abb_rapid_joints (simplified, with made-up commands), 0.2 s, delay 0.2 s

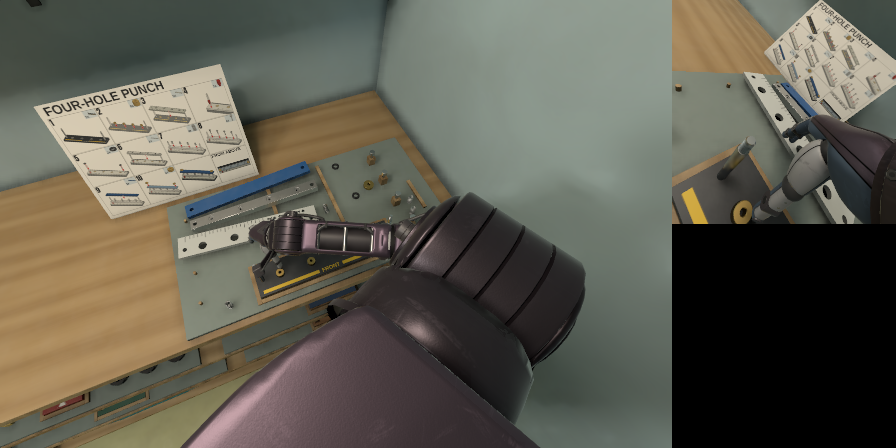R joints 2 36 -33 109 7 -60 49, 418 -163 65, 0 8 -100, 100 -6 0, 81, tips 12 -11 103, 20 87 105, 5 90 105, -9 34 55, -18 33 50. Torso joints 815. Base. Head -48 60. Camera 94 -52 719, 33 -37 -87, -75 -67 0
MoveAbsJ [2.3,35.9,-33.1,109.2,7.4,-60.0,49.1], v10, fine, tool0;
g_MoveTo 80.6;
Set_thumb [12.3,-10.8,103.1];
Set_index [20.1,87.2,105.0];
Set_middle [5.4,89.6,105.4];
Set_ring [-8.6,33.8,55.2];
Set_little [-18.1,33.1,50.2];
Set_torso [814.8];
Set_base [0.0,0.0,0.0];
Set_head [-48.3,60.2];

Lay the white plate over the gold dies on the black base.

MoveAbsJ [4.9,32.2,-31.9,106.4,4.7,-64.6,51.4], v80, fine, tool0;
g_MoveTo 75.9;
Set_thumb [12.3,-5.8,105.0];
Set_index [20.1,84.2,106.0];
Set_middle [5.4,84.6,105.4];
Set_ring [-8.6,33.8,55.3];
Set_little [-17.8,33.1,50.2];
Set_head [-48.2,60.2];
